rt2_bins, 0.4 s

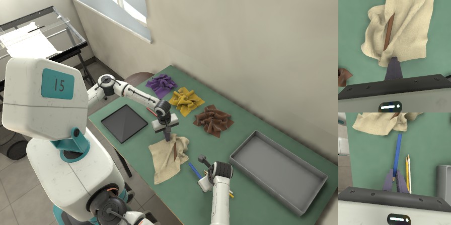R 416 -314 52, 4 23 -97, 98 -18 0, 13. L 473 21 13, 0 0 -100, -94 34 0, 0. Base. Camera 82 -532 1025, 40 52 -76, 74 -67 -7

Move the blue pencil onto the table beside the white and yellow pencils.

0 138 89 124 130 128 155 235 128 128 128 128 128 128 255 128 128 128
